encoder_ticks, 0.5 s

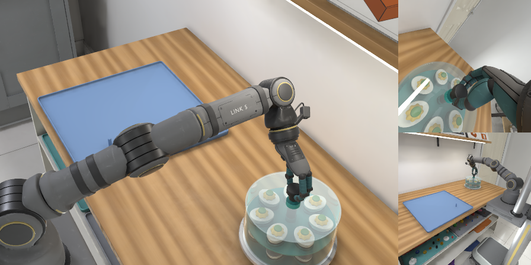R joints 18 63 40 37 -71 96 101, 608 -153 172, 0 0 -100, -13 -99 0, 31, tips 13 17 104, 20 60 105, 5 60 105. Torso joints 586. Base. Camera 12 -769 1021, 38 67 -64, 87 -50 0
2252,2763,2509,2464,1237,3138,3199,31,13,17,104,20,60,105,5,60,105,586,0,0,2048

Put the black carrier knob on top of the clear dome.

2482,2597,2627,2862,1205,2826,3003,43,13,10,105,20,68,105,5,67,105,588,0,0,2048
